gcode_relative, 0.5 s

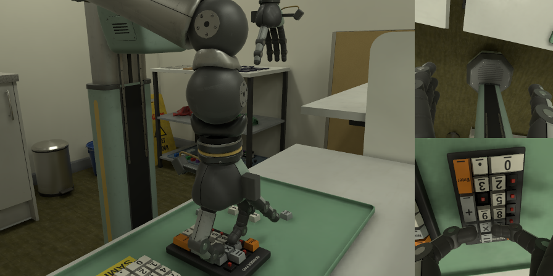R 582 -491 30, 2 7 -100, 13 99 7, 17, tips 0 -18 127, 23 103 129, 0 17 131, -23 103 129. L 399 96 276, 0 0 -100, 0 -100 0, 126, tips 0 76 145, 23 -74 147, 0 -74 147, -23 -74 147. Base. Camera 799 -881 327, -51 81 -27, 85 53 -2

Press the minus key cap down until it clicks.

T1 G91 G1 X3.3 Y16.5 Z14.8 A-0.2 B0.0 C-0.6 S19.5
T1 M100 (thumb) 0.0 -1.1 2.2
T2 G91 G1 X0.4 Y-0.2 Z-0.1
